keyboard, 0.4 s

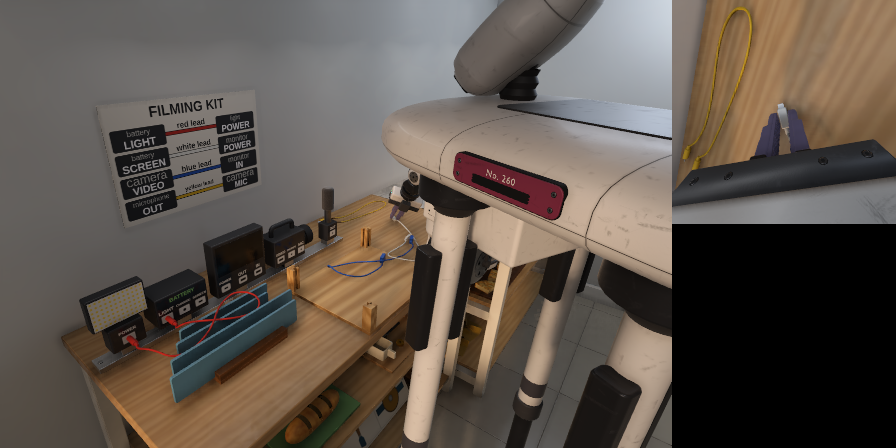R 227 587 1360, -25 86 45, 95 31 -6, 14. Base. Camera 606, 0 42 91, 100 -1 0

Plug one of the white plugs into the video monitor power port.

> a6 f3 s1 k1 l13
